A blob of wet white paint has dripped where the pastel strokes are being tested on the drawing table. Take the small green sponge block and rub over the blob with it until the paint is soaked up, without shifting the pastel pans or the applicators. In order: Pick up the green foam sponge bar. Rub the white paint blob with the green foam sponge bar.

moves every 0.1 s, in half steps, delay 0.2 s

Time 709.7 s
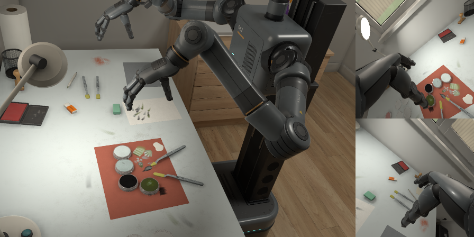C538 R458650560500600500403500474096t517487622i529606624m506607625r482607621e515648638 L496643453501600501596499527096t517513622i529394623m506393625r482393621e588643425

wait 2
Rr501490501
Rr504458495
Rr505437468
Rr503450449
Rr501479455
hold
Rr500500492
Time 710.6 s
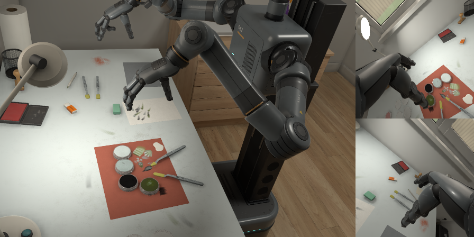C538 R458650560500600500403500474096t517487622i529606624m506607625r487543590e515648638 L496643453501600501596499527096t517513622i529394623m506393625r482393621e588643425

hold
R501504498t500506502i499494501m500494500r500500499 L500506496
R501510494t500511502i499489501m500488500 L501516491
R504522486t500512501i499489500m500488500 L504534479500498500500
R507536476500502500500t500512500i499488500m500488500 L504552467
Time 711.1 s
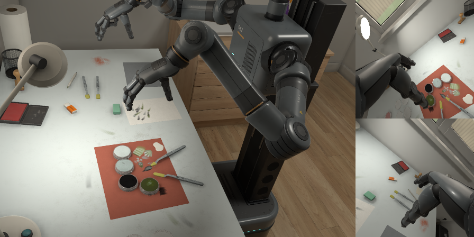C538 R458651560500600500403500474096t517488622i529604624m506605625r487540567e515648638 L496643453501600501596499527096t517513622i529394623m506393625r482393621e589643425

R510550469500504500500t500510500i499488500m500488500 L506568457499498502500
R512562461t500511500i499487500m500488500 L505580449499498502500
R514568459500502500500t500513500i499490500m500488500 L506584448499496502500
R514570459500504500500t500507500i500498500m500498500r500500499 L506586448
R514570459t501519497i499492499m500492498r500500497 L506586448499498502500
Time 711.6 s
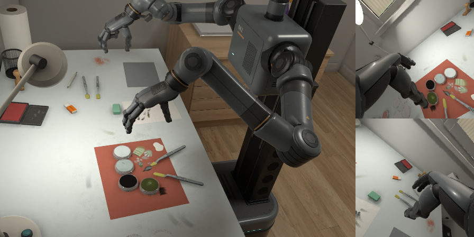C538 R460662553500600500403500476060t517507624i527583625m506585625r487540567e515653635 L497658444500600500596500528096t517513622i529394623m506393625r482393621e599649425

R514572459500504500500t500501500i500498500m500497500r500500501 L506586448499496502500
R514572459499504502500t500505500i500495500m500495500r500500501 L506586448
R512570458499504502500t499494501i500502501m500501501 L506586448499498502500
R511562462 L505580449499498502500
R510552469500502500500i500502500 L505574454499496502500
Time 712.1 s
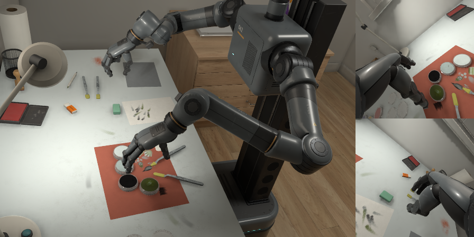C538 R464681542500600500402500479039t517520623i526575624m506576624r487540567e516662629 L499681429499600500595501531096t517513622i529394623m506393625r482393621e610657427

R506540478e501510487 L505556465
R505526484498502499500 L504536479
R502512492 L502518489
hold
hold
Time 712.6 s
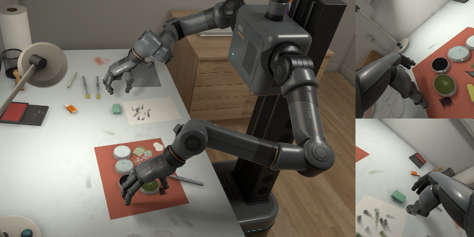C538 R466694534500600500402500481044t517517624i526577625m506577625r487540567e517666624 L501698419498600499594502533096t517513622i529394623m506393625r482393621e614662430

hold
hold
R499506494 L500504500
R496514483 L500510500
R492526471502500501500 L501522503
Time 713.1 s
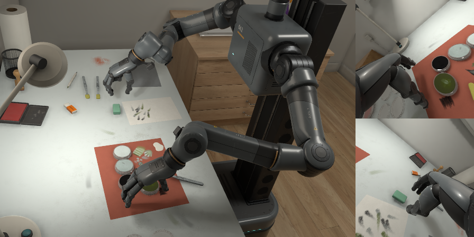C538 R466694534500600500402500482044t517517624i526577625m506577625r487540567e517667624 L501699418498600499594502533096t517513622i529394623m506393625r482393621e614662430

R488538467 L501530503500498500500
R491546473 L502532501
R496548488 L502530504
R499540497 L502522504
R502530501 L502516501
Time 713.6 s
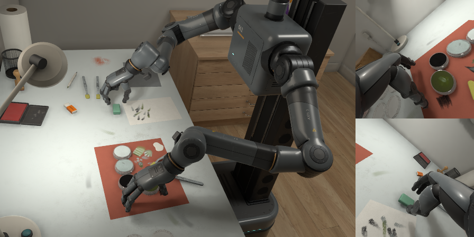C538 R464702528500600501402500482044t517517624i526577625m506577625r487540567e516669618 L501705419498600499594502534096t517513622i529394623m506393625r482393621e615665431

R502522501 L500512500
R500516500 L500510500
L500506500
hold
R500504500500502500500t501500500
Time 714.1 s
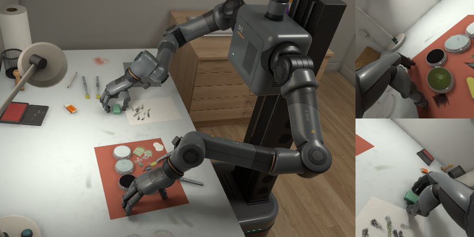C538 R464710527500600501402500482044t516516624i526577625m506577625r487540567e518672617 L501710419498600499594502534096t517513622i529394623m506393625r482393621e615667432

hold
hold
R499498502t501503500i500498500m500498500
R499494502t501511499i500495500m500495499r500500499
R500494500t502524495i499488498m500489497r500500497
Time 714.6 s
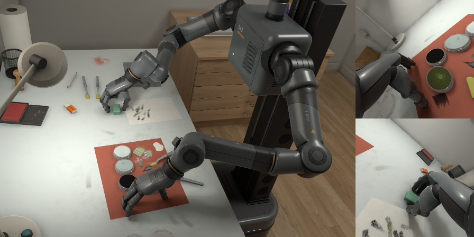C538 R464710527500600500402500482044t516516624i526577625m506577625r487540567e518672617 L501710419498600499594502533096t517513622i529394623m506393625r482393621e615667432

Rt504536487i498481495m500482494
Rt500495501i500500501m500501501r500500501
Ri500503502m500500503
Rt499499502i500498500m500499501r500500501
Rt502524492i499487496m500488495r500500498
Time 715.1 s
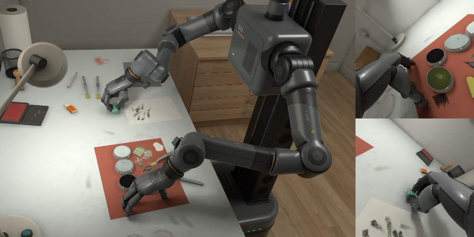C538 R464709527500600501402500482012t518538620i525566623m506566622r487540564e518672617 L501710419498600499594502534096t517513622i529394623m506393625r482393621e615667432

Rt505539483i498480493m500482492r500500497
Rt504532485r500500497
Rt503522490i499486496m500488496r500500497
Rt502518492i499487496m500489496r500500497
Rt502515494i499488497m500490497r500500497
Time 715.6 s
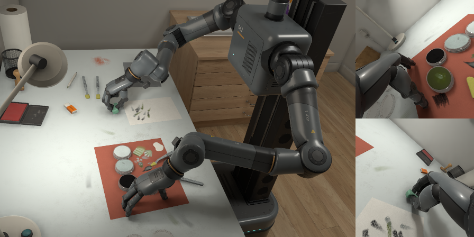C538 R464709527500600501402500482003t518542619i525563623m506561622r487540563e518672617 L501710419498600499594502534096t517513622i529394623m506393625r482393621e615667432

Rt501510497i499491498m500493498r500500497
Rt501505499i499494499m500495499
Rt501504499i500495499m500496499r500501498
Rt500503499i500497499m500497499
Rt500501500i500498500m500499500r500502499
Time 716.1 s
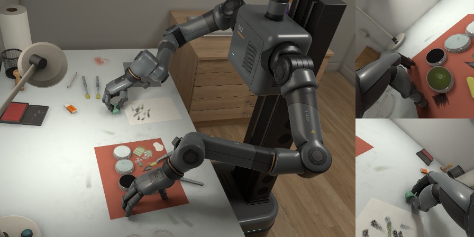C538 R464709527500600501402500482006t517539622i525562624m506561624r487540558e518672617 L501710419498600499594502534096t517513622i529394623m506393625r482393621e615667432

Rt500501500r500501501 L500502500
Rt500501500i500499500m500499500r500500502
Rt500501500m500499500r500499503 L500502500
Rr500499504
hold
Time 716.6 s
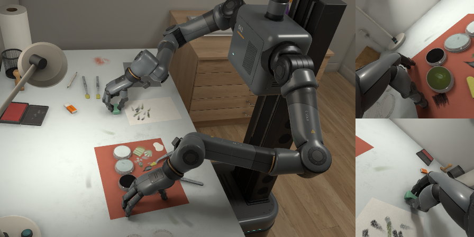C538 R464709527500600501402500482012t517534623i525563625m506562624r487542558e518672617 L501710419498600499594502533096t517513622i529394623m506393625r482393621e615667432

Rr500500503
R500500500t500502500
R500490500r500500502 L500502500
R501474498
R509452494t501504499 L500502500
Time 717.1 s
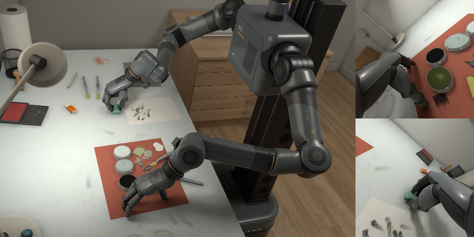C538 R464709527500600501402500483014t516532624i525563625m506562625r487541563e518672617 L501711419498600499594502533096t517513622i529394623m506393625r482393621e615667432

R519438484r500499501 L500502500
R543450465500496500500
R563474447500490500500 L500504500
R574492437500488500500e495504459
R579500433500488500500
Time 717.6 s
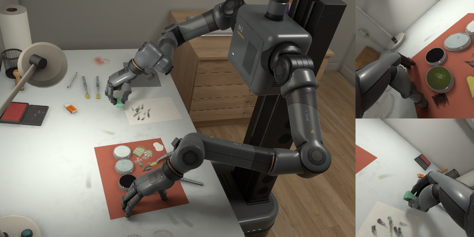C538 R469698523500600500402500481015t517531624i525563625m506562625r487540565e516670614 L501711419498600499594502533096t517513622i529394623m506393625r482393621e615667432

R582504431500490500500
R581502430500490500500 L502504501
R576502434500490500500
R568504443499490497500
R550502458499494497500e504500463
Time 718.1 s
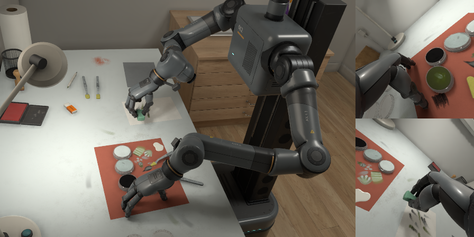C538 R490697505499600500404499472015t517531624i525563625m506562625r487540565e516672601 L501711419498600499594502533096t517513622i529394623m506393625r482393621e615667432

R531502472500496500500 Lt501500500
R516500486
hold
hold
hold
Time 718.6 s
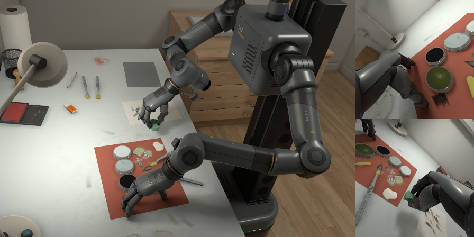C538 R502698495500600500406500466015t517531624i525563625m506562625r487540565e517673591 L501711419498600499594502533096t517513622i529394623m506393625r482393621e615667432

hold
hold
Lt501499501
R500502500 L500504500
R507506493499500502500 Lt502499500
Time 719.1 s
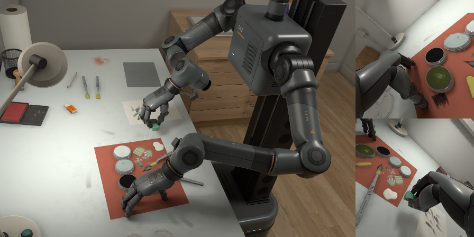C538 R502698495500600500406500466015t517531624i525563625m506562625r487540565e517673591 L501711419498600499594502533096t517513622i529394623m506393625r482393621e615667432

R514510481498500503500
R529516461496500510500
R539524449497500512500
R534530453496500510500 Lt501499501
R523532467496500507500
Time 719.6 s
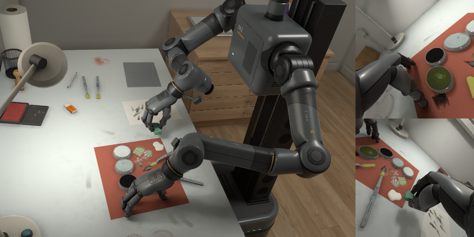C538 R505700491497600499406496466015t517531624i525563625m506562625r487540565e519674588 L501711419498600499594502533096t517513621i529394623m506393625r482393621e615667432

R511528486
R502520497499500502500
R500514500
hold
R500504500
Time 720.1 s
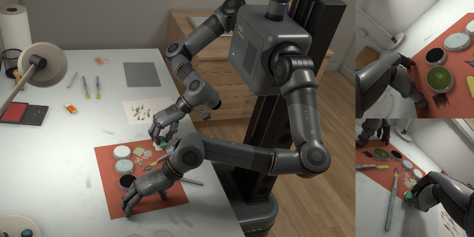C538 R510707484491600497406490467015t517531624i525563625m506562625r487540565e522675582 L501711419499600499594502533096t517513622i529394623m506393625r482393621e615667432

R498504499e496494500
R500504500
R500502500
R500502500
hold
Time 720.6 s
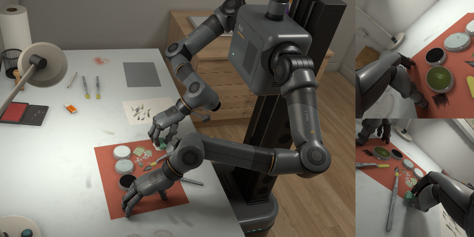C538 R510708483491599496406490467015t517531624i525563625m506562625r487540565e521675582 L501711419498600499594502533096t517513622i529394623m506393625r482393621e615667432

Lt501498500
hold
hold
R498500503 L500504500t501497501
R496502507
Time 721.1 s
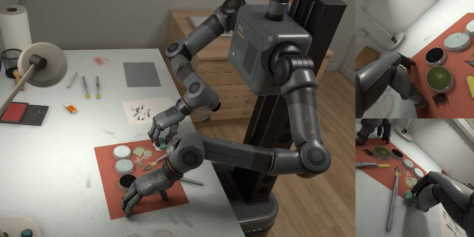C538 R510709483491599496406490467015t517531624i525563625m506562625r487540565e521675582 L501711419498600499594502533096t517514621i529394623m506393624r482393621e615667432

R494502506
R493502503
R495502497
R499502490 Lt500497501m500501500
R501500487
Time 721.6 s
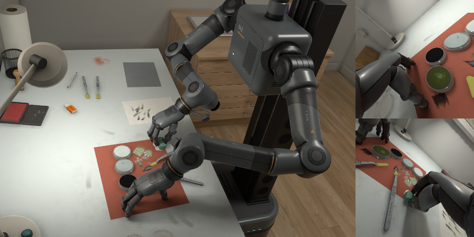C538 R509709484491599496406490467015t517532624i525563625m506562625r487540565e521675584 L501711419498600499594502533096t517513621i529394623m506393624r482393621e615667432

R501500484 Lt500496501
R498500487
Lt501495502
R494502501
R492502509 Lt501494502
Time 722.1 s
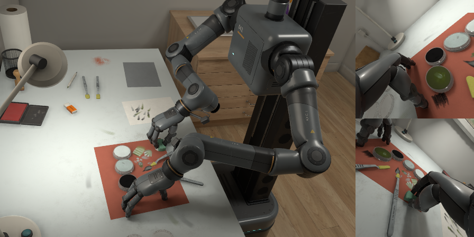C538 R509709481491599497406490467015t517531624i525563625m506562625r487540565e522675581 L501711419498600499594502533096t517513621i529394623m506393624r482393621e615667432

R490502513
R490502513
R492502509
R493502503 Lt501496501
R496502495
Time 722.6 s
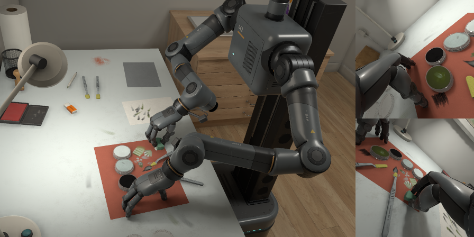C538 R507709484491599496406490467015t517532624i525563625m506562625r487540565e521675583 L501711419499600499594501533096t517512622i529394623m506393624r482393621e615667432

R498500487 L498504499
R501500484
R503502480
R501502487
R499502494
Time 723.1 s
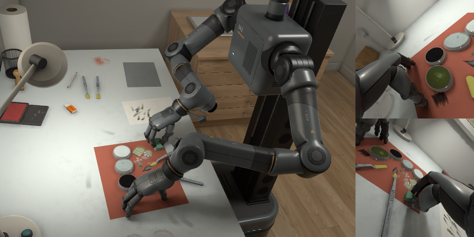C538 R507709482491599497406490467015t517532624i525563625m506562625r487540565e522675581 L501711419499600499594501533096t517512622i529394623m506393624r482393621e615667432

R494502501 Lt501495501
R492502509
R491502515
R490502517 Lt500497500
R491500511
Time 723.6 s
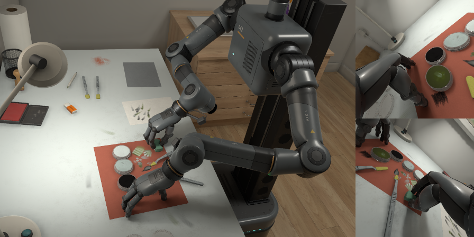C538 R506709481491599496406490467015t517532624i525563625m506562625r487540565e522675581 L501711419499600499594502533096t517511622i529394623m506393624r482393621e615667432

R492502505 Lt500498500
R496502495
R499500486
R503500480
R505502477
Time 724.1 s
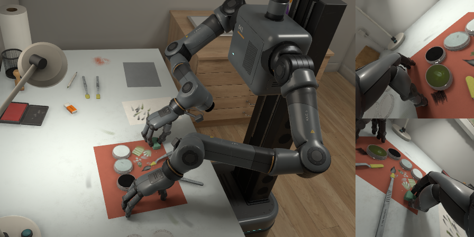C538 R504709483491599496406490467015t517532624i525563625m506562625r487540565e521675583 L501711419498600499594502533096t517509622i529394623m506393624r482393621e615667432

R503502483 L501504498m500499500
R498500492
R493500503
R490502513
R493502512
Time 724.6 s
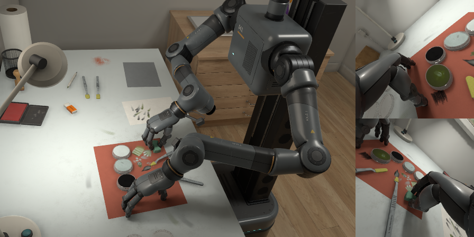C538 R505709479491599497406490467015t517532624i525563625m506562625r487540565e522674579 L501711419498600499594502533096t518509622i529394623m506393624r482393621e615667432

hold
R499500502
hold
L500506500
R498496499
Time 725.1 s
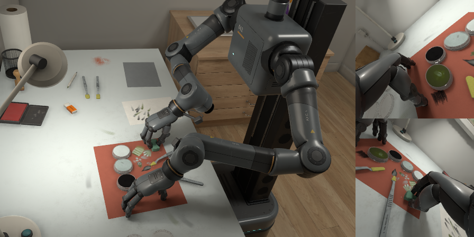C538 R503709481491599496406490467015t517532624i525563625m506562625r487540565e521674581 L501711419498600499594502534096t518509622i529394623m506393624r482393621e615667432

R499484502 L500504500
R498470511501500498500
R494460525501500494500
R493460542502500492500
R490468558505500489500
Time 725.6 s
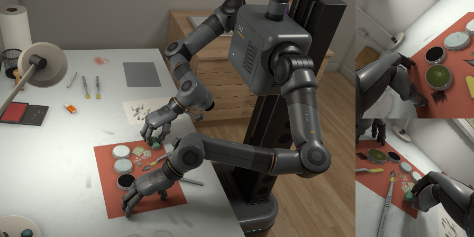C538 R503706482491600497406490467015t517532624i525563625m506562625r487540565e521674582 L501711419498600499594502534096t518509622i529394623m506393624r482393621e615667432

R491478553505500489500e489498540
R493488538505500491500 Lt499499500
R496494518
R499498506501500498500
L501506498
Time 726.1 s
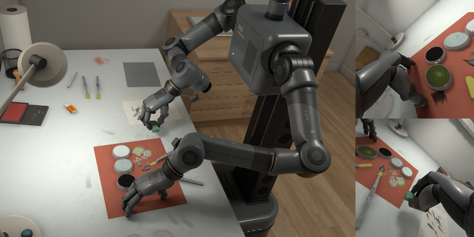C538 R501698494500600500406499466015t517532624i525563625m506562625r487540565e518674591 L501711419498600499594502533096t517509622i529394623m506393624r482393621e615667432

Lt500499500
L501504498
hold
Lm500501500
hold
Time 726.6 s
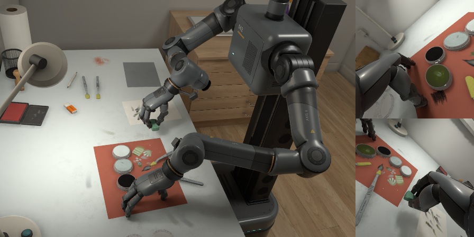C538 R501698495500600500406500466015t517532624i525563625m506562625r487540565e518674591 L501711419498600499594502533096t517509622i529394623m506392624r482393621e615667432

R498500499
hold
hold
hold
hold
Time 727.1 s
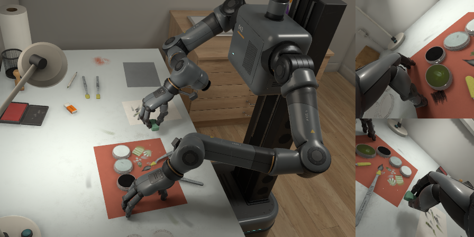C538 R501698495500600500406500466015t517532624i525563625m506562625r487540565e518674591 L501711419498600499594502534096t517509622i529394623m506393624r482393621e615667432

hold
hold
R505506489
R509510475
R516516456e500490462 Lt501499500
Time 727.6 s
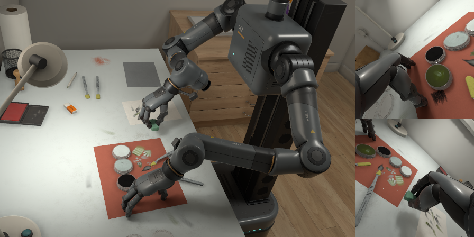C538 R501698495500600500406500466015t517532624i525563625m506562625r487540565e518674591 L501711419498600499594502534096t517509622i529394623m506393624r482393621e615667432

R520522442e493476451
R520524442e497478451
R517522449e508488456 Lt500499501
R512522465e511498471
R508524479
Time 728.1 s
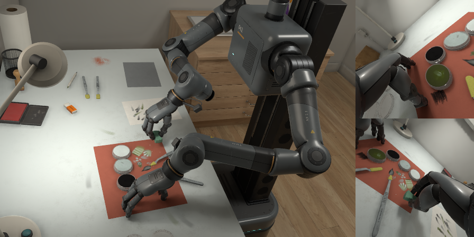C538 R505703483500600500406500467015t517532624i525563625m506562625r487540565e518670581 L501711419498600499594502533096t518509621i529394623m506393624r482393621e615667432

R502524492 L500506500
R499520497
R498514499 L501504498
R500504500
R497492501
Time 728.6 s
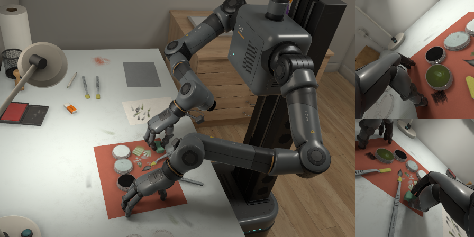C538 R507708478500600500406500466015t517532624i525563625m506562625r487540565e520671577 L501711419498600499594502533096t517510622i529394623m506393624r482393621e615667432

R490486501 Lt500498500
R474488500
R463498503 L500504500
R470508503
R486514501 Lt499498501
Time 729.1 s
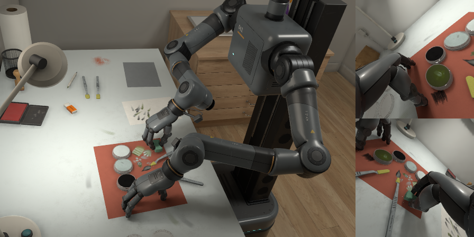C538 R505707478500600500406500466015t517532624i525563625m506562625r487540565e519670577 L501711419498600499594502534096t518509622i529394623m506393624r482393621e615667432

R496512500
R499502497
R500490500
R501478503
R502466520 Lt500499500
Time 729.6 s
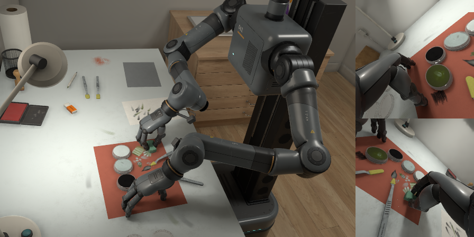C538 R501709479500600500406500466015t517532624i525563625m506562625r487540565e519670578 L501711419498600499594502534096t517509622i529394623m506393624r482393621e615667432

R501458540e485494533
R501464559e483498551
R503474568e488504558
R503486556
R501490536
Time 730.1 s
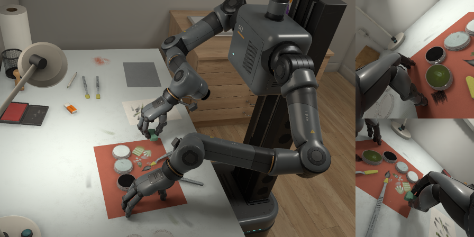C538 R501700486500600500406500466015t517532624i525563625m506562625r487540565e516669584 L501711419498600499594502534096t518509622i529394623m506393624r482393621e615667432

R501496517
Lt500499500
L501506498
hold
L501504498
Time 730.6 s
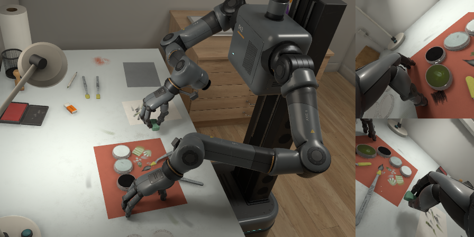C538 R502698495500600500406500466015t517532624i525563625m506562625r487540565e515670592 L501711419498600499594502533096t517509622i529394623m506393624r482393621e615667432

hold
hold
R490500505500502500500 L500498500
R478500517 L500488500
R460500534500504500500 L500474500
